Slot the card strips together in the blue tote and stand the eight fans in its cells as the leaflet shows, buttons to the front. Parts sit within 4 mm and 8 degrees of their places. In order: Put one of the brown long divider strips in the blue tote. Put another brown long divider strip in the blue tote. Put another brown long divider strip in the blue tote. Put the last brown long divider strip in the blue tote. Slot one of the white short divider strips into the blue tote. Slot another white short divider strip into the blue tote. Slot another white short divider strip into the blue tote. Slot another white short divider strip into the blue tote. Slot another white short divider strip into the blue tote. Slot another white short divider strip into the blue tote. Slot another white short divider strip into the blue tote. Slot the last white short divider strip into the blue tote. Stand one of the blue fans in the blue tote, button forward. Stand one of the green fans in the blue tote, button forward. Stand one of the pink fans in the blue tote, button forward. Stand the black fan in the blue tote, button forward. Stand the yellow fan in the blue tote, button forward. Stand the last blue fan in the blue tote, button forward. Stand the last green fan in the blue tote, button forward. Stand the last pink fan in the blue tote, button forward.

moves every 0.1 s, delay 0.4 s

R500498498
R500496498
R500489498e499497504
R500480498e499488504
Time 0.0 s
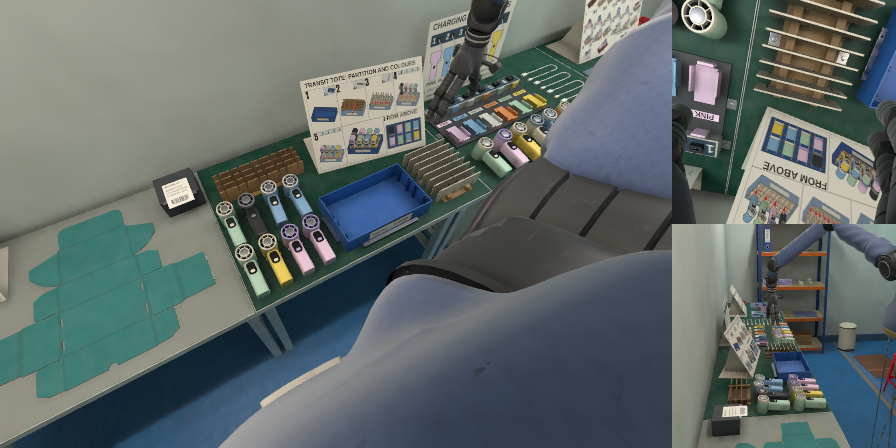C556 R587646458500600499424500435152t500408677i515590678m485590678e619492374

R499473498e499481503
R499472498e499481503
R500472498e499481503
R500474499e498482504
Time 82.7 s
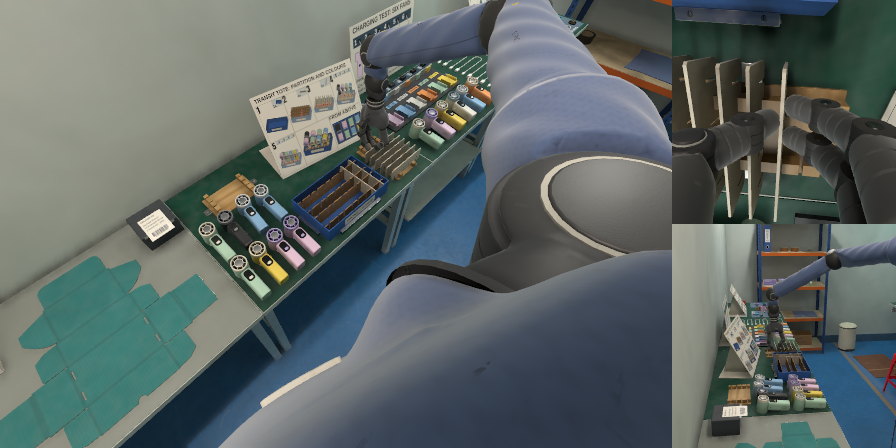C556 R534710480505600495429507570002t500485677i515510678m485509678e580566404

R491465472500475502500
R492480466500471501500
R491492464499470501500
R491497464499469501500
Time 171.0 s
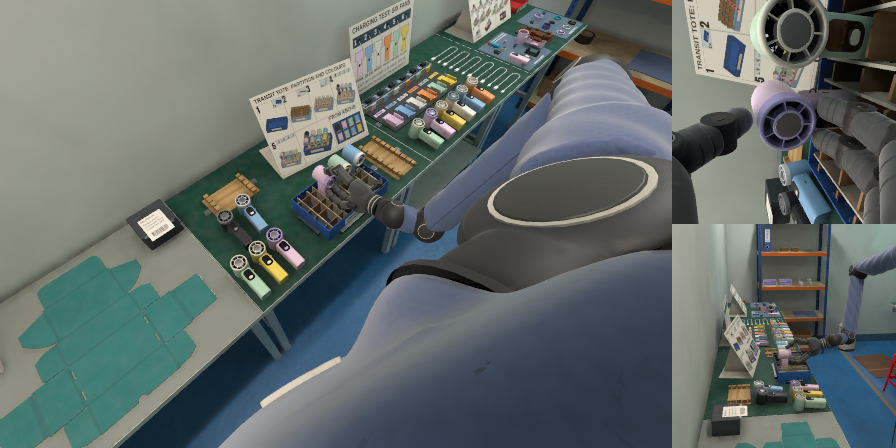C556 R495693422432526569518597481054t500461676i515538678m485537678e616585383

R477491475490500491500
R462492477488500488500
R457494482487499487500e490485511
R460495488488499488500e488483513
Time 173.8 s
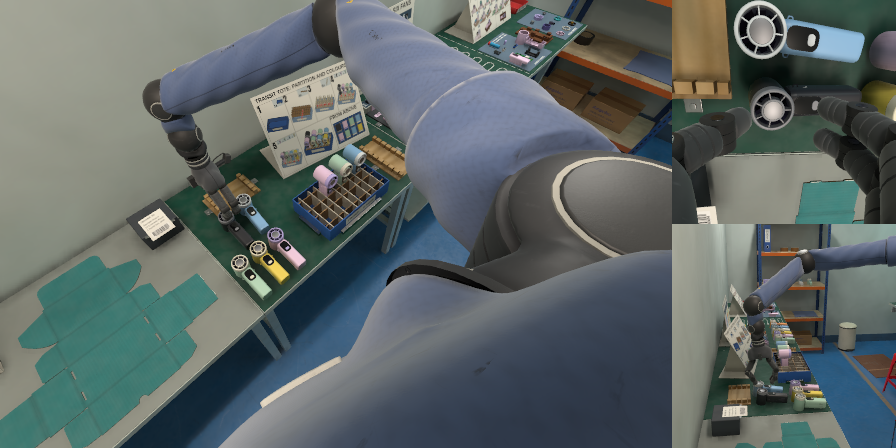C556 R412697398509599491570487430055t500460676i515538678m485538678e502565405

R499501498
R500511499
R500521500
R500525501
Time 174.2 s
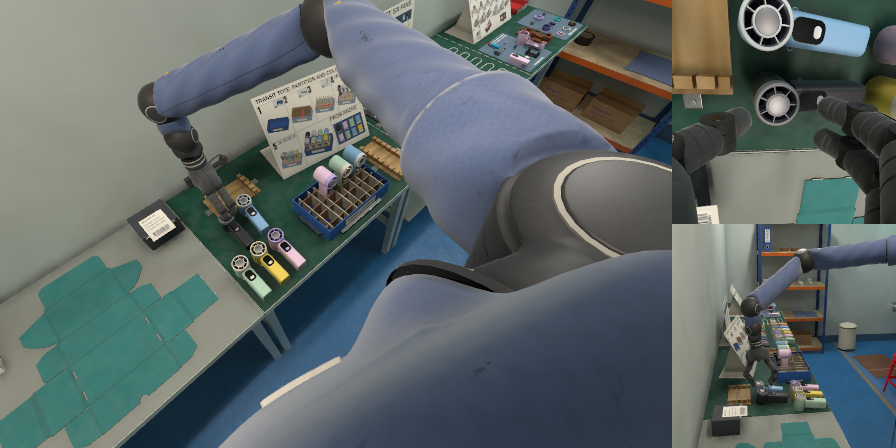C556 R410698398510599490570486430055t500460676i515538678m485538678e499565404

R498521501
R498514501
R499508500
hold
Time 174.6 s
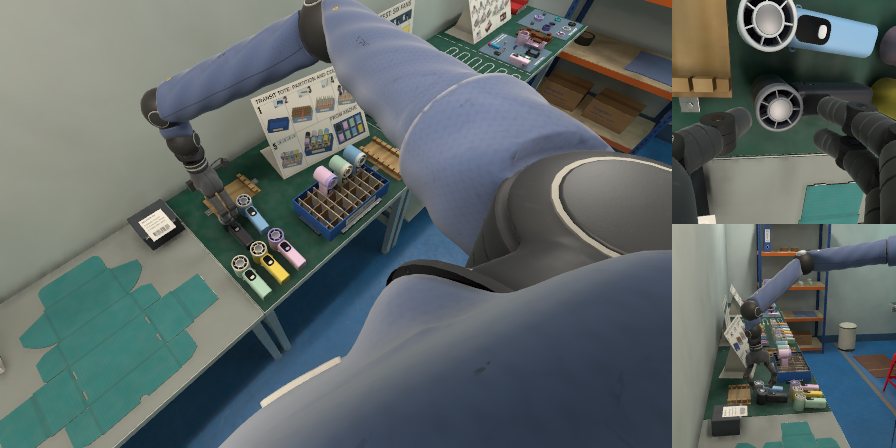C556 R410703398510599490570485430055t500460676i515538678m485538678e498568403

R500500499
hold
hold
Rt500503500i500496500m500497500
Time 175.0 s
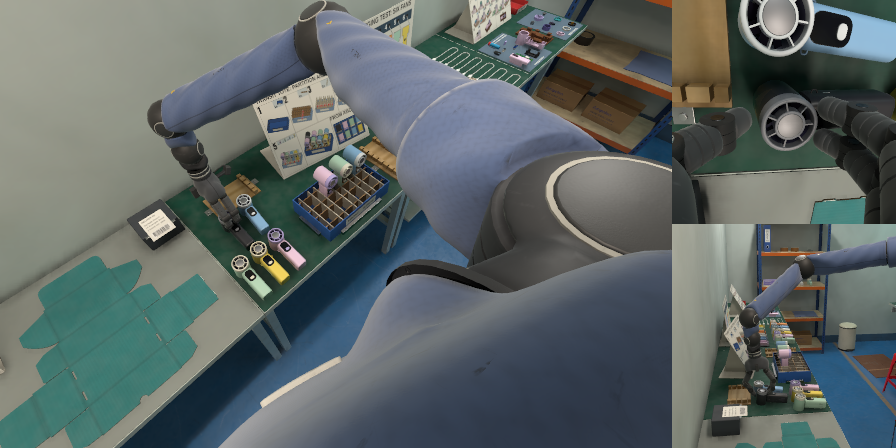C556 R410710399510599490570485430055t500460676i515538678m485538678e496572401

R500499498t500511500i500489500m500489500
Rt500504500i500496500m500496500
Rt500512497i500489498m500490498
Rt500519494i500484496m500484496
Rt500521493i500482495m500482495
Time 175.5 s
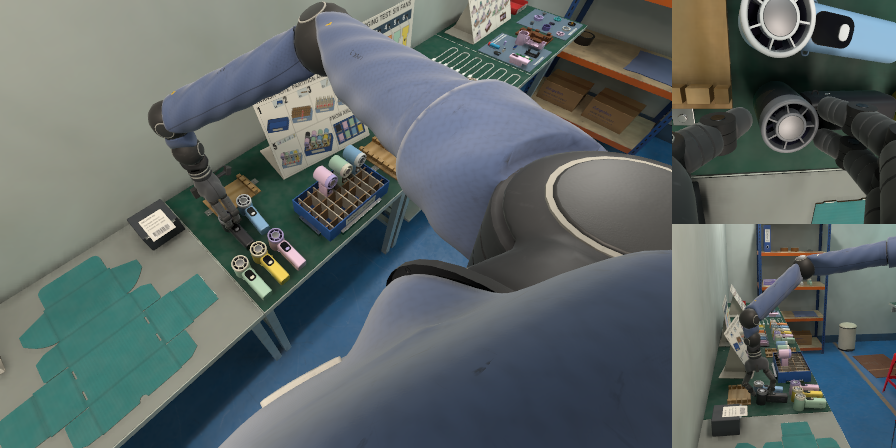C556 R409710399510599490570486430053t500462676i515538678m485538678e496573401

Rt500521493i500482495m500482495
Rt500521493i500482495m500481495
Ri500482496
hold
hold
